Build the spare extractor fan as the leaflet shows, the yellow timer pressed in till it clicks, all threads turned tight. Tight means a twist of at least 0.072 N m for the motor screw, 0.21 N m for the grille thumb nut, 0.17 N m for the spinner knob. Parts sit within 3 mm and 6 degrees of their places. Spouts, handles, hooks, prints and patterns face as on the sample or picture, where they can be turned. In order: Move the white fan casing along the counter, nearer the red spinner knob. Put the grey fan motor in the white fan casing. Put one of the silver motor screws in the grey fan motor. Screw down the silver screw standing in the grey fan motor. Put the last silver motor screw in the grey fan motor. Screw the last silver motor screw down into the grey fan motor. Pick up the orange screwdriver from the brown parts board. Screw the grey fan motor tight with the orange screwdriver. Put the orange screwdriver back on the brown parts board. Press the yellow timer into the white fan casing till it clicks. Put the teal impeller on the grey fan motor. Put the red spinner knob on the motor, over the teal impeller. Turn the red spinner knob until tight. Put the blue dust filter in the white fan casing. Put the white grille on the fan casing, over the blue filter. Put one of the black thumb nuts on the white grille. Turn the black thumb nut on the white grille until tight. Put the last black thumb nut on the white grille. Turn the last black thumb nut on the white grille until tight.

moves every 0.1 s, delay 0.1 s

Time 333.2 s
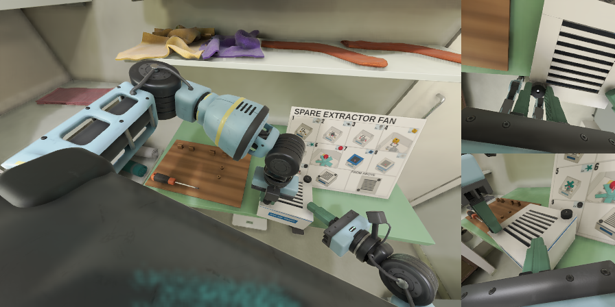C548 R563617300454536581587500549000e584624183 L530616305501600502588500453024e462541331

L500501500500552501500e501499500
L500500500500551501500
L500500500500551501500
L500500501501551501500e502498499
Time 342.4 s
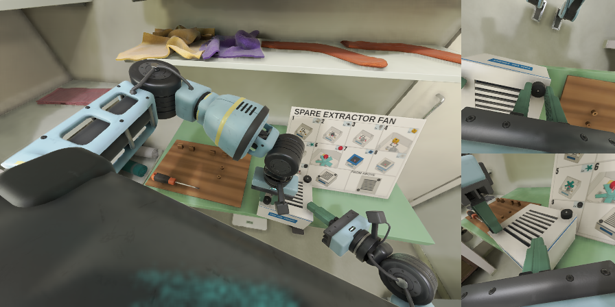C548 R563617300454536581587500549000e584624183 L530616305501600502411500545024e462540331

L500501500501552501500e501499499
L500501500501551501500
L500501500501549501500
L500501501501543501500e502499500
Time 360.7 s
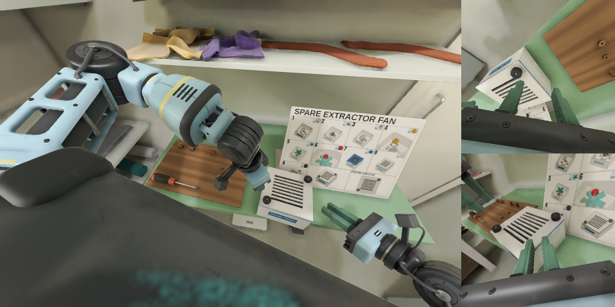C548 R575609294454537581587500549037e593619179 L519601316532592522454495589050e434533332

R519492491 L498499502
R514495493
R509497496
L500500500
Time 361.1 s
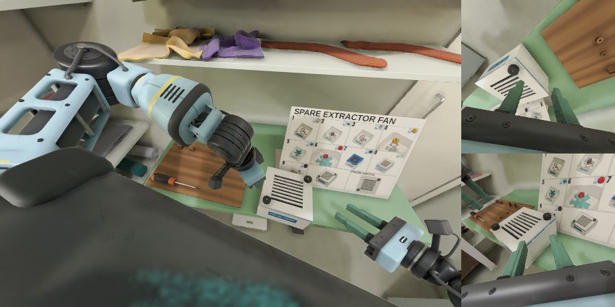C548 R580607291454537581587500549040e597616176 L519601316533592522454495589050e432533332

R501500500
hold
hold
hold
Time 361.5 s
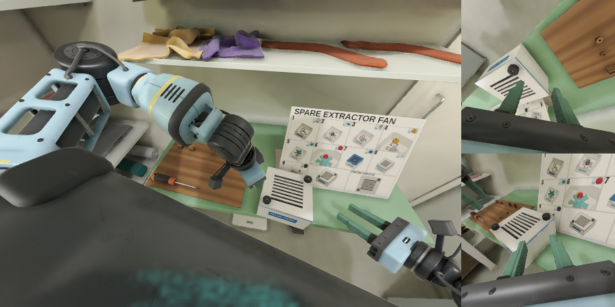C548 R580607291454537581587500549040e597616176 L519601316533592522454495589050e432533332

hold
hold
hold
hold
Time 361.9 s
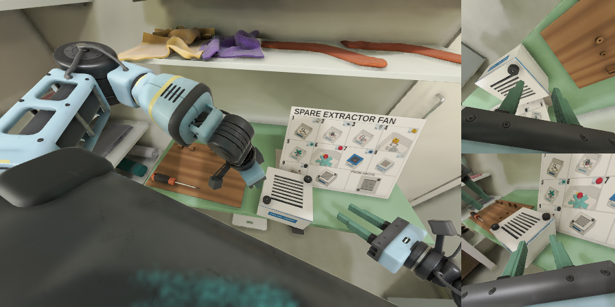C548 R580607291454537581587500549040e597616176 L519601316533592522454495589050e432533332

done
